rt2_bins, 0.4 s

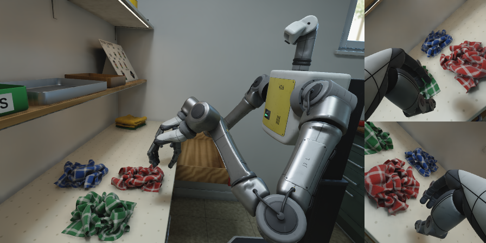R 581 -104 934, 8 1 -100, 98 20 8, 34, tips 15 26 134, 24 77 135, 6 76 135, -12 77 131. L 572 175 976, 10 -2 -99, -98 20 -10, 34, tips 14 -26 134, 25 -76 136, 7 -76 135, -11 -76 132. Base. Camera 529 839 1313, -2 -97 -26, -100 0 7

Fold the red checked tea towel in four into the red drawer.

0 132 142 103 128 134 147 173 129 126 128 128 127 128 128 127 128 128 129 128 133 94 86 131 137 132 172 128 128 128 128 128 128 128 128 128 128 128 128 128 128 128
